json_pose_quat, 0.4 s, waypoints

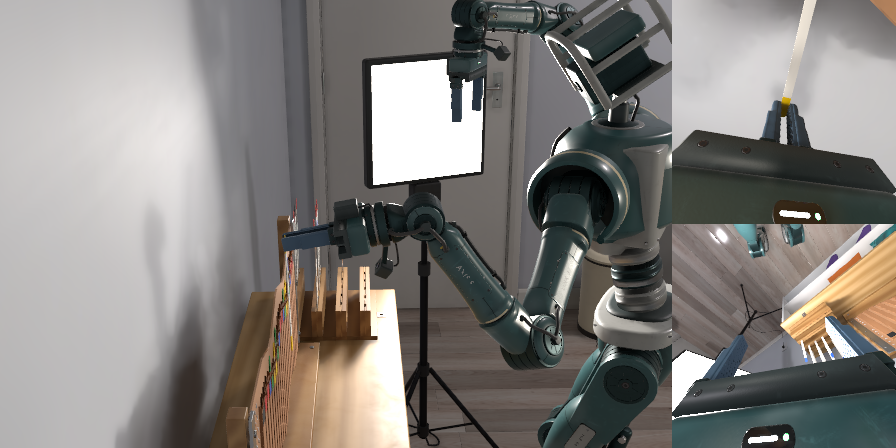R 352 -6 427, 0 0 -100, 0 100 0, 110. L 368 702 370, 87 46 -17, -47 88 0, 10. Base. Camera -302 1728 849, 47 -81 -35, -87 -49 -3
{"right": {"position": [0.352, -0.006, 0.427], "rotation": [0.000, 0.001, 1.000, 0.001], "gripper": 0.110}, "left": {"position": [0.368, 0.702, 0.370], "rotation": [0.623, -0.187, 0.743, 0.155], "gripper": 0.010}, "base": [0.000, 0.000, 0.000]}

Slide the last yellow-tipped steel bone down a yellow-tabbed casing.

{"left": {"position": [0.378, 0.744, 0.375], "rotation": [0.623, -0.189, 0.742, 0.157], "gripper": 0.000}}
